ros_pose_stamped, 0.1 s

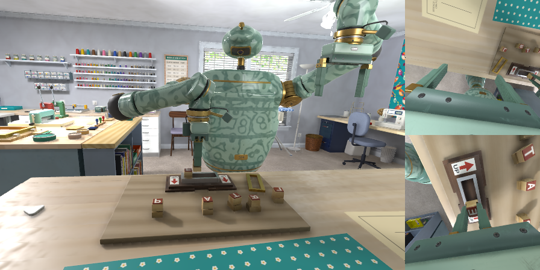R 404 -219 90, 0 0 -100, 100 2 0, 21. L 464 159 302, -1 0 -100, 0 -100 0, 110. Base. Camera 994 -276 301, -97 12 -22, 11 99 3
right_pose: {position: {x: 0.4039, y: -0.2186, z: 0.0898}, orientation: {x: 0.702, y: 0.713, z: 0.001, w: 0.001}}
right_gripper: {position: 0.0207}
left_pose: {position: {x: 0.4640, y: 0.1586, z: 0.3023}, orientation: {x: -1.000, y: -0.001, z: 0.003, w: 0.002}}
left_gripper: {position: 0.1100}
base: {forward: 0.0000, left: 0.0000, turn_left: 0.000}

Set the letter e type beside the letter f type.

right_pose: {position: {x: 0.4037, y: -0.2195, z: 0.0850}, orientation: {x: 0.701, y: 0.713, z: 0.002, w: 0.002}}
right_gripper: {position: 0.0000}
base: {forward: -0.0001, left: 0.0000, turn_left: 0.000}
